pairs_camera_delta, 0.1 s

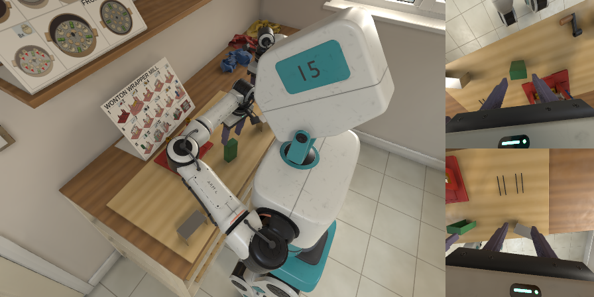R 160 -251 1142, -1 65 76, 72 -52 46, 63. L 34 -48 1022, -13 54 83, -70 54 -46, 69. Base. Camera 1773, 0 -64 -77

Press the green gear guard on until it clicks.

R: position x=+3 y=-1 z=+9 rotation rx=+0.6 ry=+0.3 rz=-0.2 | L: position x=+3 y=+2 z=+6 rotation rx=+0.3 ry=+0.5 rz=+0.6
